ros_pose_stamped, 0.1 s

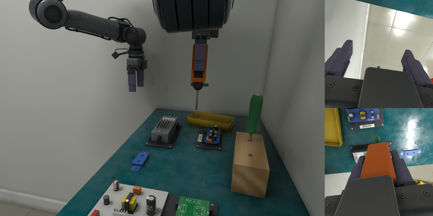R 250 -74 254, 0 -1 -100, -66 -75 0, 46. L 216 294 127, 0 0 -100, -69 -72 0, 94. Base. Camera -185 -580 326, 50 81 -30, 86 -52 2
right_pose: {position: {x: 0.2502, y: -0.0738, z: 0.2541}, orientation: {x: 0.936, y: -0.353, z: 0.002, w: 0.002}}
right_gripper: {position: 0.0463}
left_pose: {position: {x: 0.2161, y: 0.2939, z: 0.1270}, orientation: {x: -0.927, y: 0.374, z: -0.001, w: 0.002}}
left_gripper: {position: 0.0940}
base: {forward: 0.0000, left: 0.0000, turn_left: 0.000}

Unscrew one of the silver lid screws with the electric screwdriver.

right_pose: {position: {x: 0.2540, y: -0.0188, z: 0.2441}, orientation: {x: 0.942, y: -0.337, z: 0.003, w: -0.002}}
right_gripper: {position: 0.0364}
left_pose: {position: {x: 0.2163, y: 0.2940, z: 0.1268}, orientation: {x: -0.927, y: 0.374, z: -0.001, w: 0.001}}
base: {forward: 0.0000, left: 0.0001, turn_left: 0.000}
